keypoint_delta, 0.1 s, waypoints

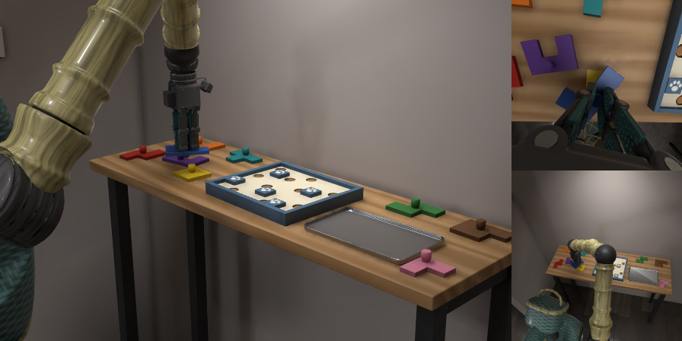R -178 507 1796, 1 100 0, 45 0 -89, 15. Base. Camera 597, 0 31 95, 100 1 0

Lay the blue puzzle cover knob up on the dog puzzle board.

R598500466487501479512500520 B500500500
